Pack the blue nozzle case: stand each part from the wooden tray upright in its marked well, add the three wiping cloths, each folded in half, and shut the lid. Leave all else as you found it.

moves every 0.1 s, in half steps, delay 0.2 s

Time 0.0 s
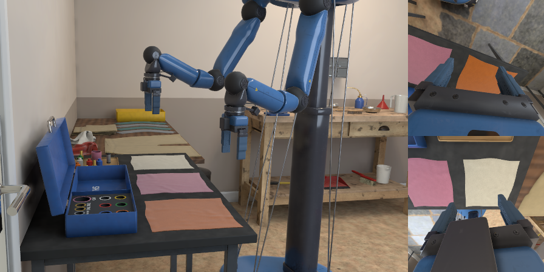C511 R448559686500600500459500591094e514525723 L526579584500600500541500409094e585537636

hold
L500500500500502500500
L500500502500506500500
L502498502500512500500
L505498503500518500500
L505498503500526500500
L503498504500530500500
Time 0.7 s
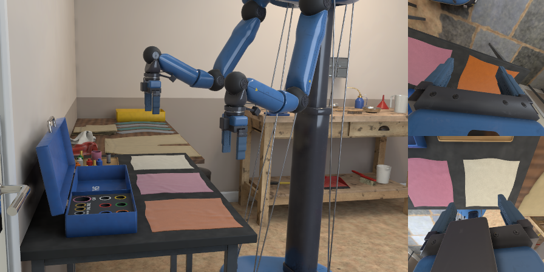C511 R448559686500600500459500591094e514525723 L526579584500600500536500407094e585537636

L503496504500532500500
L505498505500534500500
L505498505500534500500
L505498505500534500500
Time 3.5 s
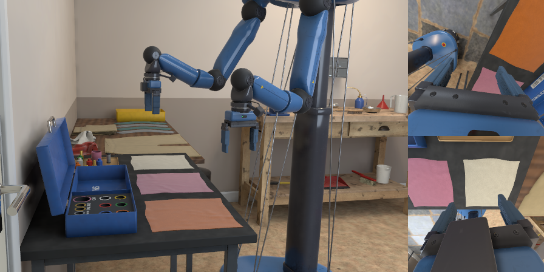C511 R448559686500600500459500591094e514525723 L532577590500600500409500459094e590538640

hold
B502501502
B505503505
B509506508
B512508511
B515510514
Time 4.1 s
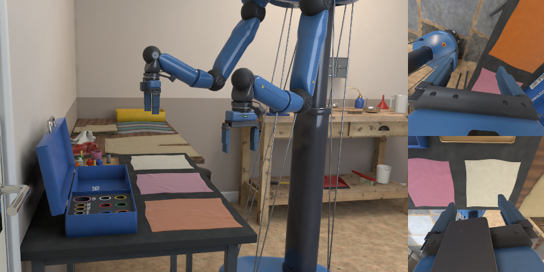C511 R447559683500600500458500591094e513525722 L532576588500600500409500458094e590538639

R499500496 B518512517
B521514520
B524515523
B526517525
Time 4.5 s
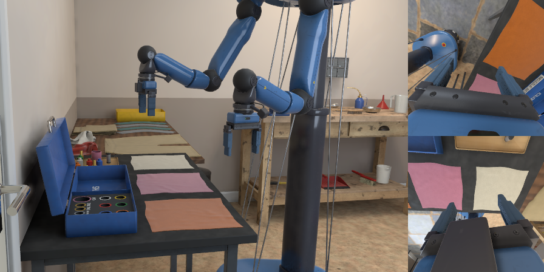C511 R444559669500600500454500589094e508525712 L533577577500600500411500454094e589538632

B528519526
B530520528
B531521531
B533522532
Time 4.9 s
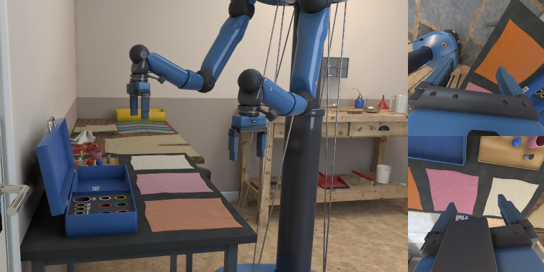C511 R440559645500600500447500585094e501525693 L536577561500600500415500447094e587538620

B534523532
B535524533
B535524534
B535524534
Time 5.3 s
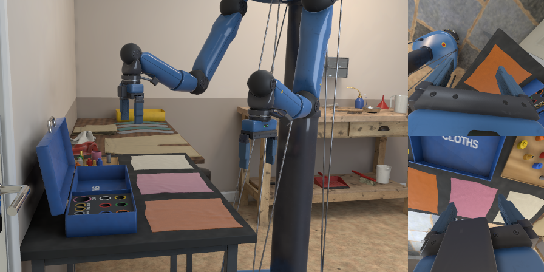C511 R438559614500600500439500579094e494525669 L542577540500600500421500439094e587538605

B535524534
B535524534
B534522532
B533522531
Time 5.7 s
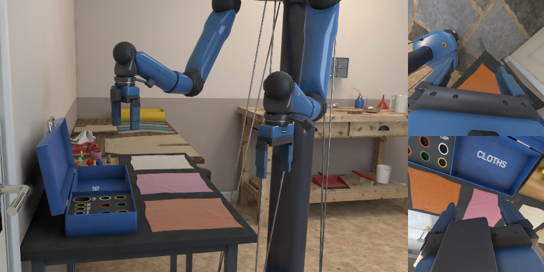C511 R439559581500600500431500572094e489525642 L550577518500600500428500431094e588538588

B531521530
B529520529
B527518527
B525517524
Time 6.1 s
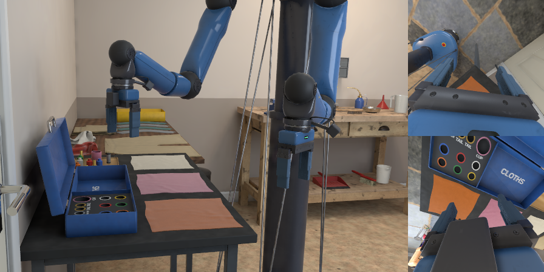C511 R443559551500600500424500565094e487525616 L559577500500600500435500424094e591538572

B523515521
B521513519
B517511517
B514509514
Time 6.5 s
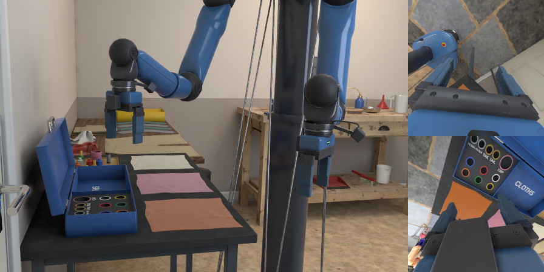C511 R448559529500600500420500559094e487525597 L568577486500600500441500420094e594538561

B511507510
B508505507
B504503504
hold
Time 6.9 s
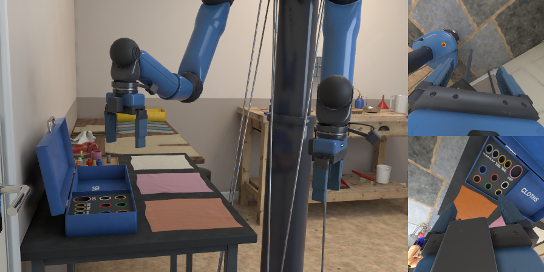C511 R451559518500600500417500556094e487525585 L573577479500600500444500417094e596538554

hold
hold
R500506502e500506500 L500506502e500506500
R500520500e500520500 L500520500e500520500
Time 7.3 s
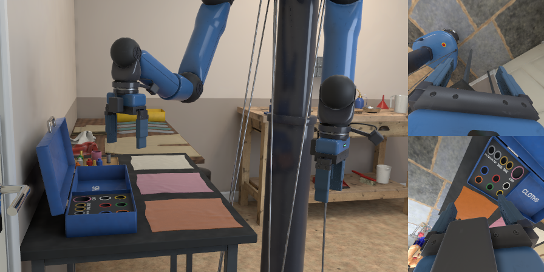C511 R452559517500600500417500556094e488525583 L573577479500600500444500417094e596538553

R500534498e500534500 L500534498e500534500
R500546498e500542500 L500546498e500540500
R500550500e502542502 L500552500e500542502
R500544502e500542502 L500544502e500540502
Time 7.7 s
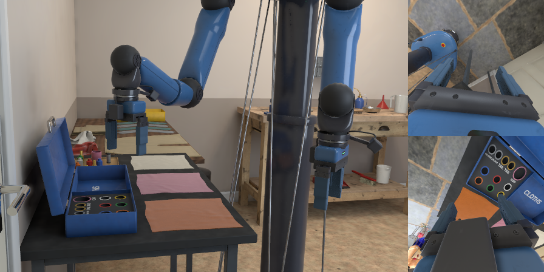C511 R452565517500600500417500556094e488529584 L573583479500600500444500417094e596542553

R500540500e500540500 L500540502e500540500
R500540500e500540500 L500538500e500540500
R502538500e500540500 L500538500e500540500
R500538500e500540500 L500538500e500540500
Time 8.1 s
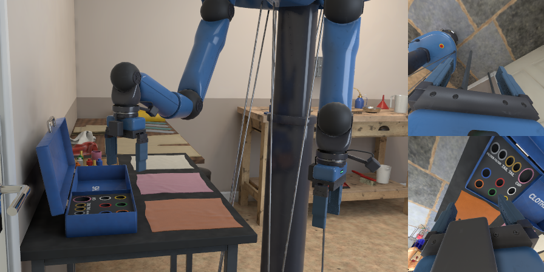C511 R451575517500600500417500556094e488539584 L573593479500600500444500417094e596552553

R500536500e500540498 L500536500e500540498
R500526500e497538496 L500526500e499540496
hold
hold
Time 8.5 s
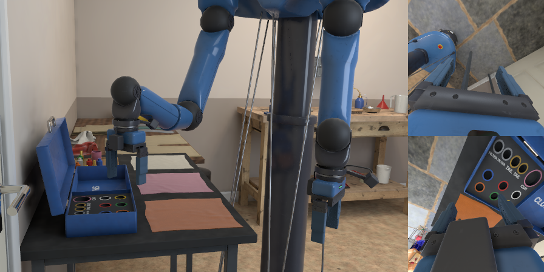C511 R452583517500600500417500556094e488548584 L573601479500600500444500417094e596561553

hold
hold
hold
R495500509500504500500
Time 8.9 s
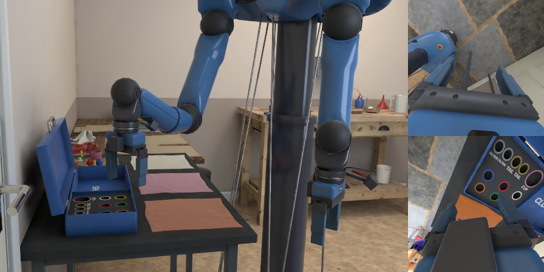C511 R452584517500600500417500556094e488550583 L573602479500600500444500417094e596563553

R487500520498506502496
R479500534497510505500
R471500547495516507492
R464500564493522507500
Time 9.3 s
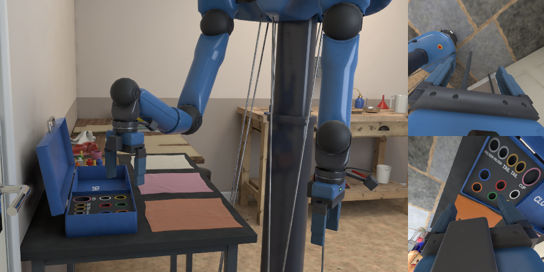C511 R450584520499600499419500559094e488551585 L573602479500600500444500417094e596563553

R457498574493524507496
R456496578495526509500
R456494580495526509496
R456496578495526507500
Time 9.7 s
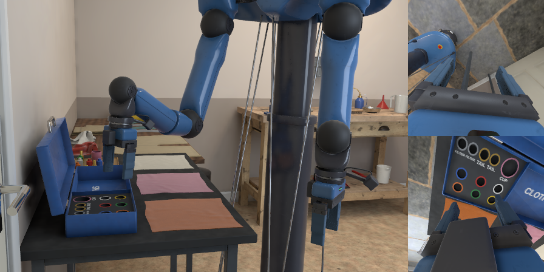C511 R441583534493600495430499571082e489556595 L573602479500600500444500417094e596563553

R455496576493526507497
R457496576493524509500
R459496571495524509497
R465498562497522507500
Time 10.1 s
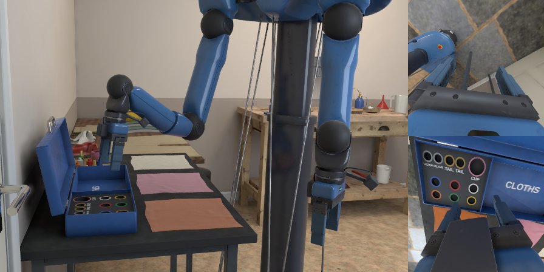C511 R431582552486599492446499584075e491559605 L573602479500600500444500417094e596563553

R470498553497518507500
R476498540497514507500
R483498531499510504500
R487498522498506502500
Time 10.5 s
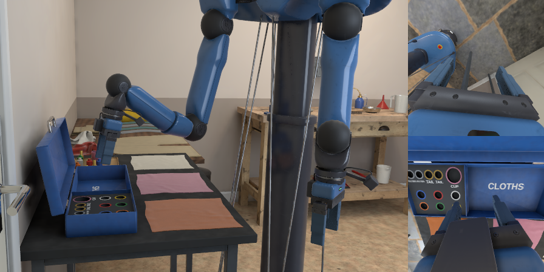C511 R425582564480598491458500591072e493561612 L573602479500600500444500417094e596563553

R492500513498504502497
R497500507500502500497
R500500500500500500497
R500500498
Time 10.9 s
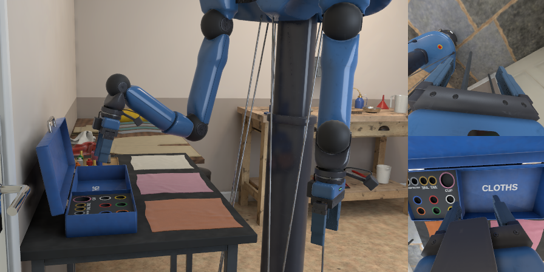C511 R422582569477597491464500593071e494562614 L573602479500600500444500417094e596563553

R500500500
hold
hold
R498500510
R494500525500502500500
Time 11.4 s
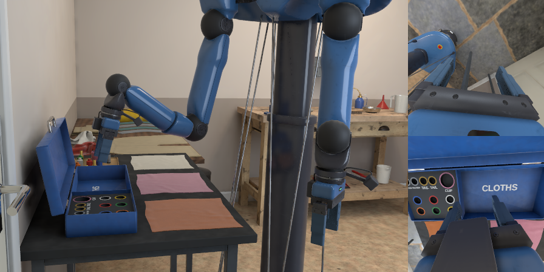C511 R422582569477597491463500593069e494562614 L573602479500600500444500417094e596563553

R488500542
R483500557500502500495
R479500574500504500500
R475500587502504500492
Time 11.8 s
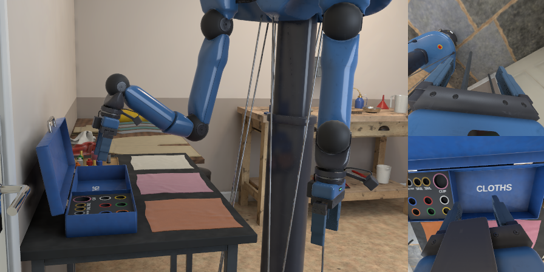C511 R420582576477597491464500593069e494562616 L573602479500600500444500417094e596563553

R474500593502504500500
R474500593500504500497
R474500593500504500500
R474500593502504502497
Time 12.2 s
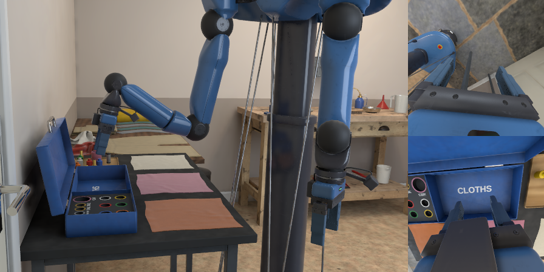C511 R414582595477597492467500594058e495563621 L573602479500600500444500417094e596563553

R474500591502504502500
R474500591502506500497
R474500591
R474500591500504500497
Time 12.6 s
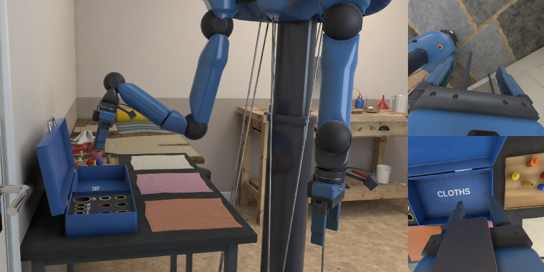C511 R409582616476597492470500595052e493563625 L573602479500600500444500417094e596563553

R474500593
R474500593502504500497
R474500593502506500500
R474500591
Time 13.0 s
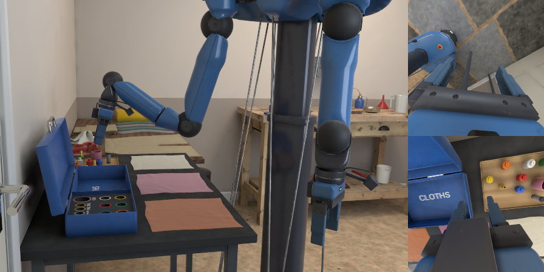C511 R403582637477597493472501596046e488561629 L573602479500600500444500417094e596563553

R473500587502504502500
R475500583502504502496
R479500574500504500500
R484498563500504500500
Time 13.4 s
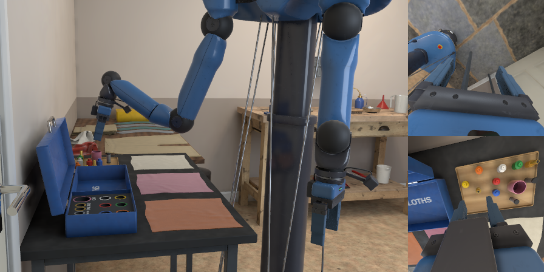C511 R397582656476597494476500597042e481559636 L573602479500600500444500417094e596563553

R488498551
R490500538502502500500
R492500524
R496500515
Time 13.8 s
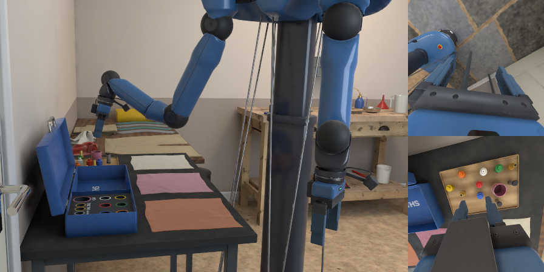C511 R394582669476597494477500597042e476556642 L573602479500600500444500417094e596563553

hold
R498498502
hold
hold
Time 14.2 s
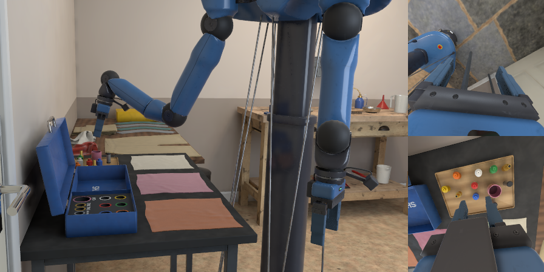C511 R393582673476597495478500598042e474555644 L573602479500600500444500417094e596563553

hold
hold
R502500498
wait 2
R500498500
hold
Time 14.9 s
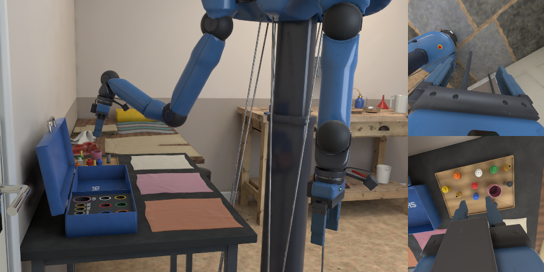C511 R393582672476597495478500598042e474555644 L573602479500600500444500417094e596563553

hold
R500510500500500500497
R502524498500500502496
R502542498
R504556497
R503560495500498500500
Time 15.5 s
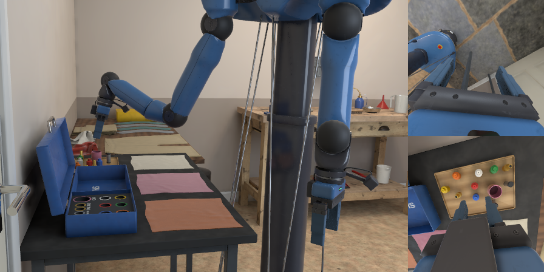C511 R393585672476597495478499598038e475555643 L573602479500600500444500417094e596563553

R501558496
R502550498
R502538498
R502524500
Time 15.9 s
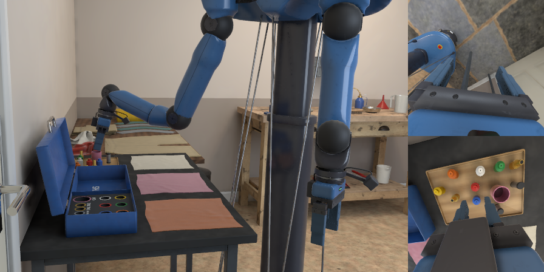C511 R393598671476597495477500597038e479557641 L573602479500600500444500417094e596563553

R502516500
R502506500498500500500
hold
R500500500
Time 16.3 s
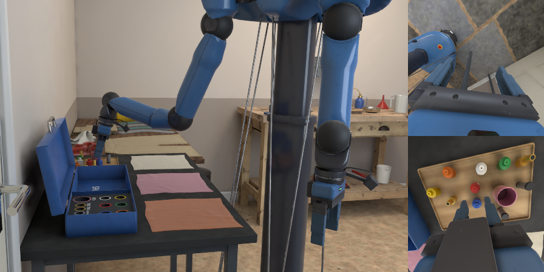C511 R394604671476597495477499597038e480558641 L573602479500600500444500417094e596563553

hold
R500502500
R500510500
R500522500
R502526500502498500500
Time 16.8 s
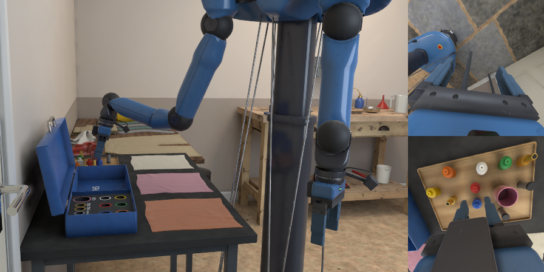C511 R394605671476597494477500597038e480558641 L573602479500600500444500417094e596563553

R502524500
R500518500
R500510500
R500504500
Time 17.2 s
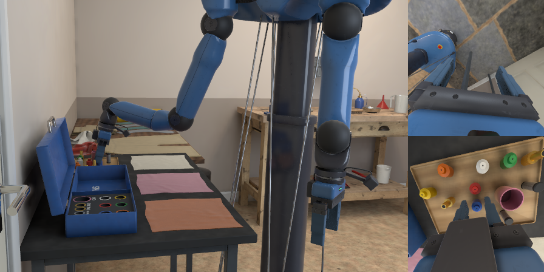C511 R394610671476597494476500597038e480558641 L573602479500600500444500417094e596563553

hold
hold
R500500500500500500495
hold
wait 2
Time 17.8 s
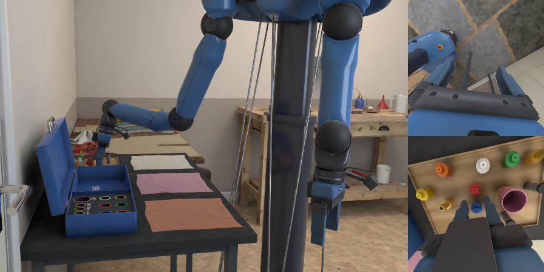C511 R394612671476597495476500597038e480558641 L573602479500600500444500417094e596563553

R500498500500500500495
hold
R500500500500500500495
hold
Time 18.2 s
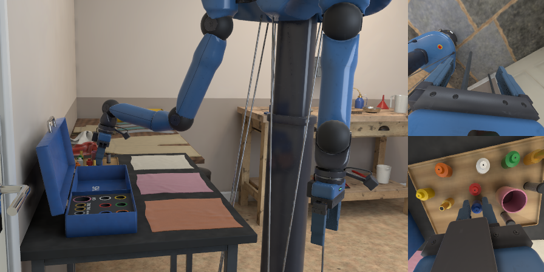C511 R394611671476597495476500597028e480558641 L573602479500600500444500417094e596563553

R500500502500500500495
hold
R500500500
hold
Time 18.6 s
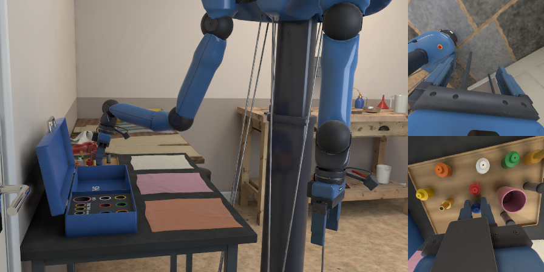C511 R394611671476597495476500597023e480558641 L573602479500600500444500417094e596563553

hold
R502490500
R502476500
R500460500
R500446498
R502430490
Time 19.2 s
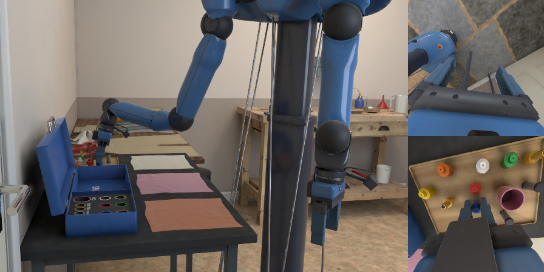C511 R394609671476597495476499597023e481558641 L573602479500600500444500417094e596563553

R506424475
R514440445
R520464418
R524482405
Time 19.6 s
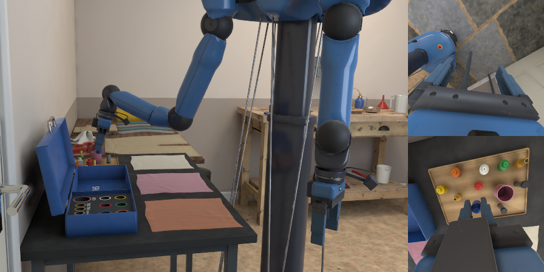C511 R394594668475597495476499597023e480558640 L573602479500600500444500417094e596563553

R527492401
R529496400
R527498401
R527500401
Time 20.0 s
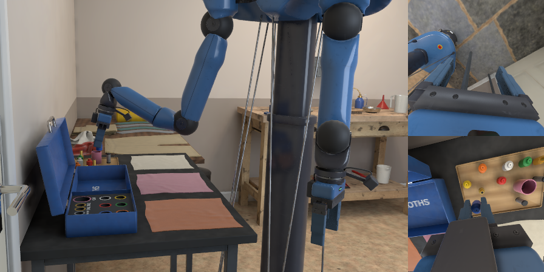C511 R399589648476597495476499597023e486561633 L573602479500600500444500417094e596563553

R527500403
R529500402
R529500402
R529500400
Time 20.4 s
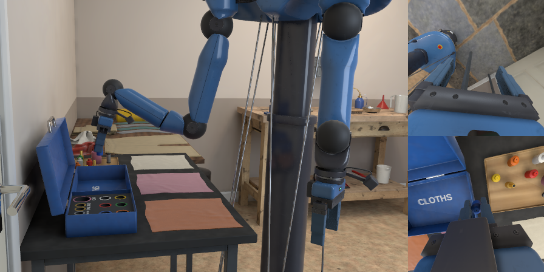C511 R405589629476597495476499597023e493563627 L573602479500600500444500417094e596563553

R527500401
R527500403
R527500403
R529500402
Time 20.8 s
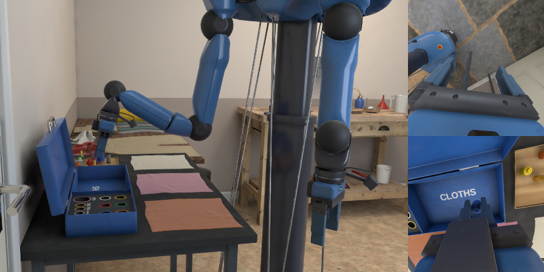C511 R412589604476597495477499597023e498563623 L573602479500600500444500417094e596563553

R529500402
R527500403
R527500401498500498500
R527498401
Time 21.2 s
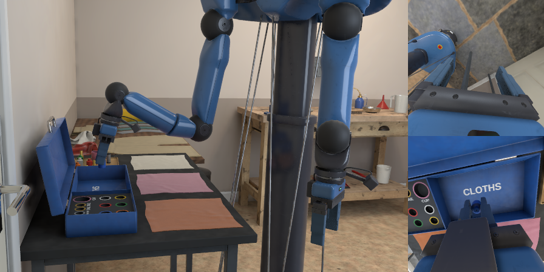C511 R417589585476597495476499597023e497563619 L573602479500600500444500417094e596563553

R529500402
R527500403
R527498403498500500500
R529498402
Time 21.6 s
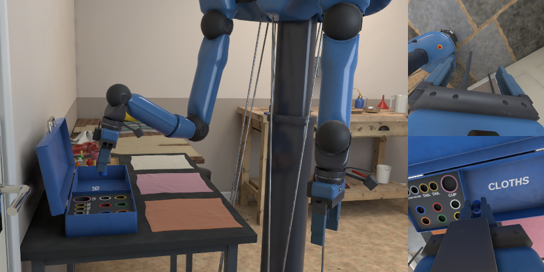C511 R424589560476597495477499597023e494562612 L573602479500600500444500417094e596563553

R527500403
R525502403
R524504407
R522506418
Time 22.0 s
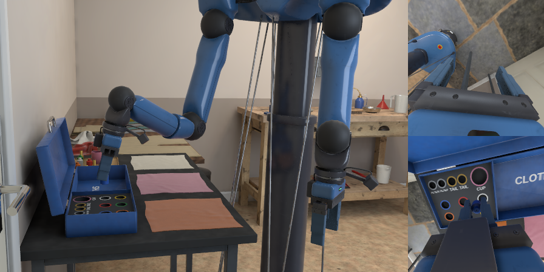C511 R430589538476597495477500597023e491558601 L573602479500600500444500417094e596563553

R517508428
R514520447
R509532466
R504534485
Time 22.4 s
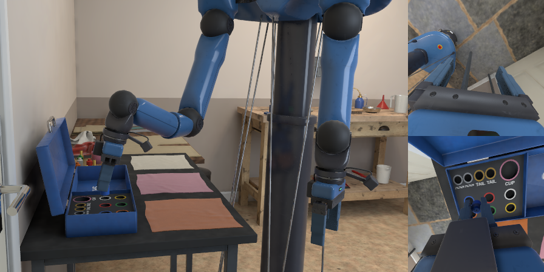C511 R435591520476597495477500597023e489553589 L573602479500600500444500417094e596563553

R499530496
R500522500
R500512502
R500506502
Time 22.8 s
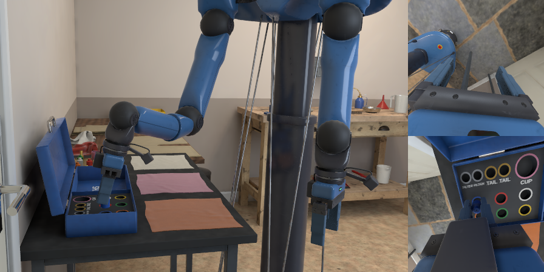C511 R436598515476597494477500597023e489552587 L573602479500600500444500417094e596563553

hold
R500500500
hold
hold
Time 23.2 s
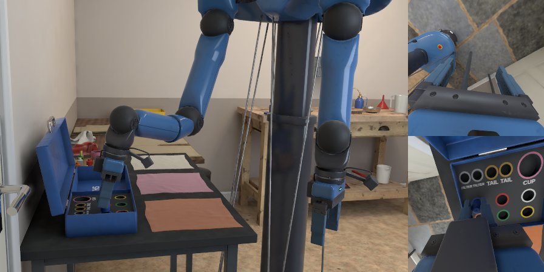C511 R436600515476597494477500597023e489553587 L573602479500600500444500417094e596563553

R500502502
R501504504
R501506504
R500506502
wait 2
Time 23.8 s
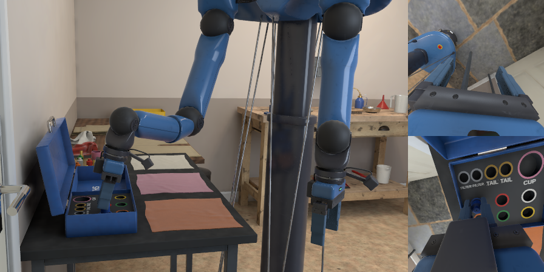C511 R436601515476597494477500597023e489553588 L573602479500600500444500417094e596563553

hold
R502500500
hold
R502504500
R500508500
R500508500
R500508500
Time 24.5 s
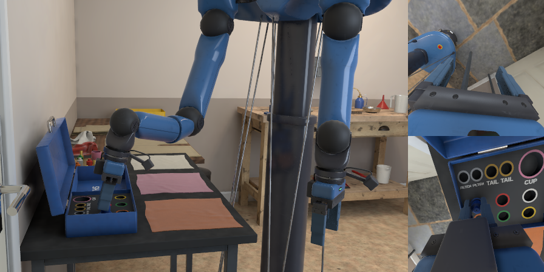C511 R436602515476597494477500597023e489553588 L573602479500600500444500417094e596563553

R500510502
R500510502
R500506500
hold
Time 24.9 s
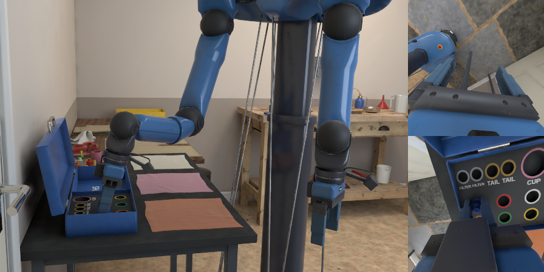C511 R436604515476597494477500597023e489553588 L573602479500600500444500417094e596563553

hold
R500502500500500500512
L500500500
hold
hold
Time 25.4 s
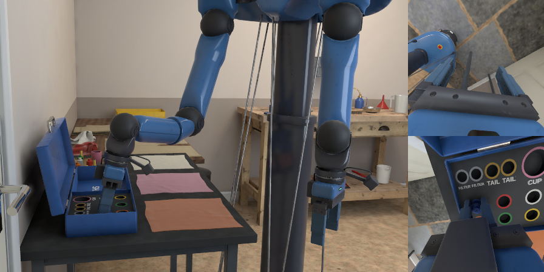C511 R436604515476597494477500597023e489553588 L573602479500600500444500417094e596563553

hold
hold
R500492500
R500478500
R498460500
